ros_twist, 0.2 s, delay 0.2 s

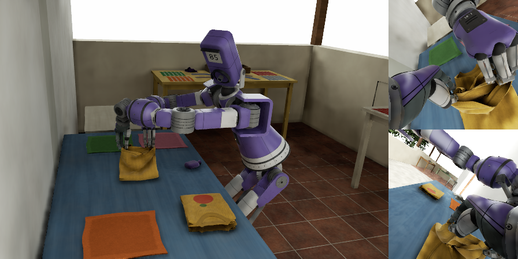R 471 -14 934, 1 39 -92, 4 92 39, 0, tips 16 42 123, 21 56 126, 4 53 124, -12 49 121. L 592 -14 932, -3 19 -98, -12 97 20, 0, tips 16 -43 122, 21 -58 125, 4 -55 124, -13 -52 122. Base. Camera 721 1536 1560, -27 -91 -32, -96 27 5

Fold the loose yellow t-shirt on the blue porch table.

right_twist: {linear: {x: -0.007, y: -0.098, z: -0.091}, angular: {x: 0.14, y: 0.00, z: -0.01}}
right_gripper: {position: 0.000}
right_thumb: {thumb_x: 0.000, thumb_y: 0.000, thumb_z: 0.000}
right_index: {index_x: 0.000, index_y: 0.000, index_z: 0.000}
right_middle: {middle_x: 0.000, middle_y: 0.000, middle_z: 0.000}
right_ring: {ring_x: 0.000, ring_y: 0.000, ring_z: 0.000}
left_twist: {linear: {x: -0.006, y: -0.095, z: -0.093}, angular: {x: 0.08, y: 0.00, z: 0.03}}
left_gripper: {position: 0.000}
left_thumb: {thumb_x: 0.000, thumb_y: 0.000, thumb_z: 0.000}
left_index: {index_x: 0.000, index_y: 0.000, index_z: 0.000}
left_middle: {middle_x: 0.000, middle_y: 0.000, middle_z: 0.000}
left_ring: {ring_x: 0.000, ring_y: 0.000, ring_z: 0.000}
cmd_vel: {linear: {x: 0.000, y: 0.000}, angular: {z: 0.00}}
